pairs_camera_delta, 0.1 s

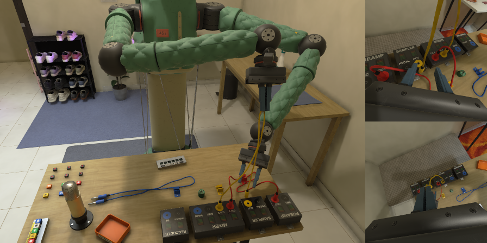R 253 -43 749, 0 100 3, -100 0 0, 3. L 247 233 933, -33 92 -22, -91 -24 35, 44. Base. Camera 817, 1 -83 -56

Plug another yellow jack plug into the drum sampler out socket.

R: position x=+0 y=-1 z=+0 grip=-3 | L: position x=+0 y=-1 z=+0 rotation rx=-0.1 ry=+0.0 rz=+0.0 | base forward=+0 left=+0 turn_left=+0.0
